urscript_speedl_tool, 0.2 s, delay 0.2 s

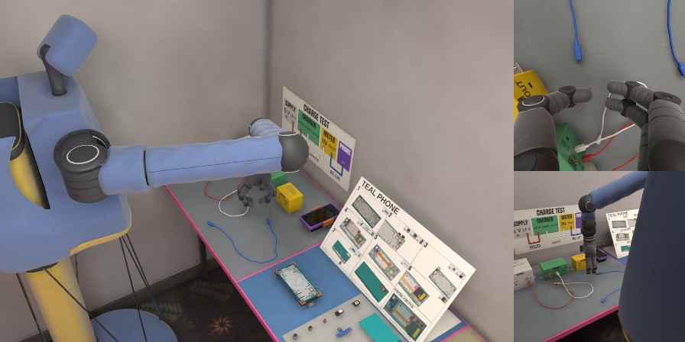R -5 1386 1559, -6 100 -2, -99 -6 -16, 20, tips 0 -22 158, 15 21 161, -15 20 161. Camera 1447, 0 62 79, 100 0 0

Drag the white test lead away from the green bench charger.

speedl(in_tool([-0.135, 0.033, 0.074, 0.01, -0.02, 0.12]), a=5)
rq_move(222)
set_thumb([0.000, 0.000, 0.000])
set_index([0.000, 0.000, 0.000])
set_middle([0.000, 0.000, 0.000])
